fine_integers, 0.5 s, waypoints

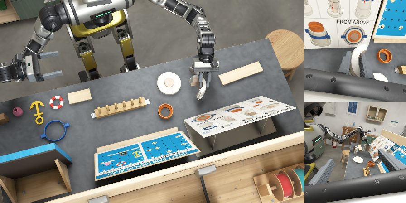R 296 -259 342, 13 99 -7, 92 -9 38, 110. L 559 311 176, 64 -24 -73, -35 -94 0, 22. Base. Camera 971 -182 1662, -27 15 -95, 39 92 4
29603,-25943,34202,-11565,-15106,-15343,11000,55866,31147,17576,27612,-4993,10927,2176,0,0,0

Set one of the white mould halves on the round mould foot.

29589,-25968,34189,-11567,-15102,-15348,11000,48125,25948,17154,29782,3298,11761,1189,-6,1,-2
